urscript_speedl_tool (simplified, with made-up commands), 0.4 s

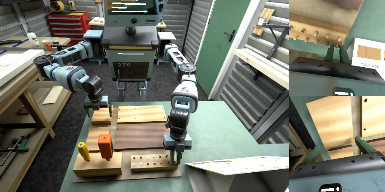R -228 584 543, 1 100 0, 100 -1 7, 110. L 164 598 292, 2 92 -40, 100 1 6, 19. Base. Camera 1461, 3 63 78, 100 -4 0

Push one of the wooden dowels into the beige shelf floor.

right: speedl(in_tool([0.000, 0.000, 0.000, 0.00, 0.00, 0.00]), a=5)
right: rq_move(0)
left: speedl(in_tool([0.003, 0.001, 0.003, 0.00, 0.00, 0.00]), a=5)
left: rq_move(255)
set_base([0.000, 0.000, 0.000])
